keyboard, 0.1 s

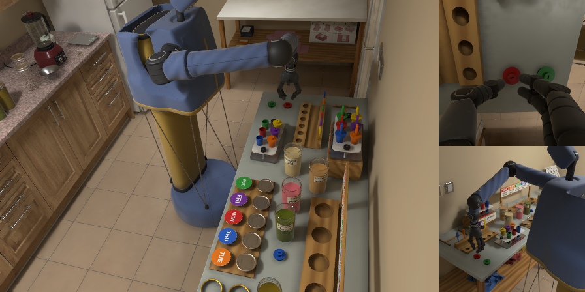R 263 1321 1817, -5 100 1, -95 -5 32, 25, tips 0 -25 176, 15 23 178, -15 23 178. Base. Camera 1397, -8 68 73, 99 11 0

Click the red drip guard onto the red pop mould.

> x1
